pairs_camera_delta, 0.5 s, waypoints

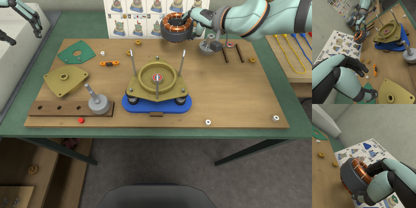R 99 -238 493, -31 13 94, -58 -81 -8, 26, tips 12 18 104, 19 56 105, 5 57 106. L -296 -152 333, 0 49 87, -82 49 -28, 39, tips 13 -13 105, 20 -65 105, 5 -65 105. Base. Head 0 46. Camera 1240, 0 -49 -87

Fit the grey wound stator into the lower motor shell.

R: position x=-13 y=-13 z=-120 rotation rx=+0.5 ry=-4.3 rz=-4.7 grip=-15 thumb thumb_x=+5 thumb_y=+33 thumb_z=-13 index index_x=-1 index_y=-17 index_z=-5 middle middle_x=+0 middle_y=-17 middle_z=-9 | L: position x=+0 y=+0 z=+0 rotation rx=+0.1 ry=+0.0 rz=+0.0 grip=+1 thumb thumb_x=+0 thumb_y=+1 thumb_z=+0 index index_x=+0 index_y=-1 index_z=+0 middle middle_x=+0 middle_y=+0 middle_z=+0 | base forward=+0 left=+0 turn_left=+0.0
